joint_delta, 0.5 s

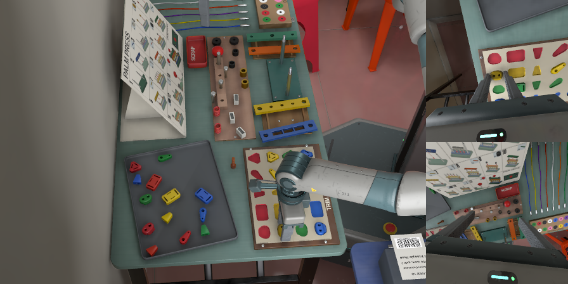R joints 90 4 -100 83 -89 80 -101, 596 85 977, 0 0 -100, 0 -100 0, 128. L joints -48 56 22 114 55 -73 32, 240 583 745, 1 0 -100, 40 -92 0, 39. Torso joints 783. Camera 170 1288 2029, 21 -57 -80, -95 -32 -2

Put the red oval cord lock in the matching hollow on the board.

L498515530514523473522500
